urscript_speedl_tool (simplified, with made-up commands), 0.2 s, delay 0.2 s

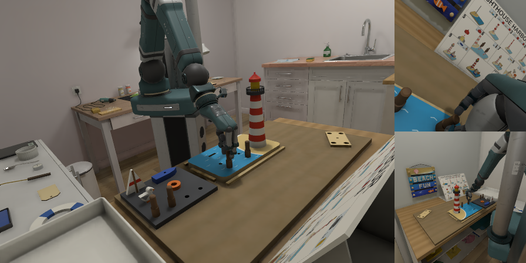R 51 293 615, 1 100 -2, 45 -2 -89, 9, tips 15 29 124, 16 65 125, 7 42 70. Base. Camera 1239, -4 34 94, 99 12 0

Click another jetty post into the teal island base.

speedl(in_tool([0.004, 0.002, -0.044, 0.05, 0.00, 0.00]), a=5)
rq_move(231)
set_thumb([0.000, 0.000, 0.000])
set_index([0.000, 0.000, 0.000])
set_middle([-0.005, 0.004, 0.008])
set_base([0.000, 0.000, 0.00])
